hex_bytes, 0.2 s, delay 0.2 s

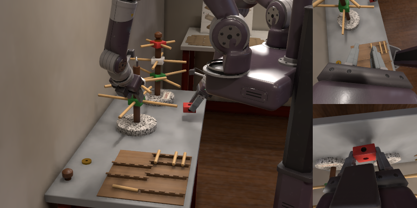R 174 702 1700, -50 87 2, -5 -1 -100, 57. L -65 491 1272, 25 73 64, 88 9 -46, 34. Base. Camera 763, 0 38 93, 100 -1 0

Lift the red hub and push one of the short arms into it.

85A7D687082880884F7F5800800800800800800A42800800800
